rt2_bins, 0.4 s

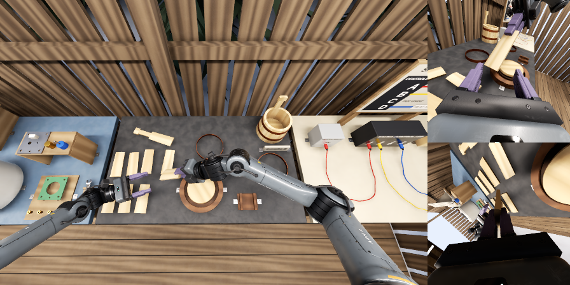R 391 144 1015, 9 74 -67, -41 -58 -70, 13. L 361 293 967, 34 -92 -17, -93 -35 3, 67. Base. Head 0 66. Camera 219 0 1714, 41 0 -91, 0 -100 0

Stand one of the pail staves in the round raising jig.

0 133 99 128 100 162 31 255 144 123 114 143 142 172 74 128 128 128 128 128
